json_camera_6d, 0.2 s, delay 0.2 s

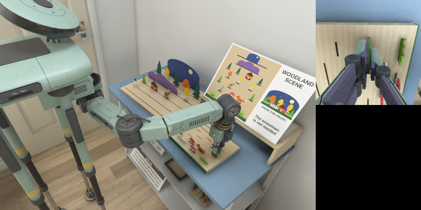R 253 194 945, -1 77 63, -81 37 -46, 2. Base. Camera 824, 1 -77 -63
{"arm": {"position": [0.253, 0.194, 0.945], "rotation": [0.588, 0.516, -0.623, -0.809, 0.365, -0.461], "gripper": 0.002}, "base": [0.000, 0.000, 0.000]}

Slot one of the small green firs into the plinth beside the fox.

{"arm": {"position": [0.253, 0.200, 0.951], "rotation": [0.588, 0.516, -0.623, -0.809, 0.365, -0.461], "gripper": 0.000}, "base": [0.000, 0.000, 0.000]}
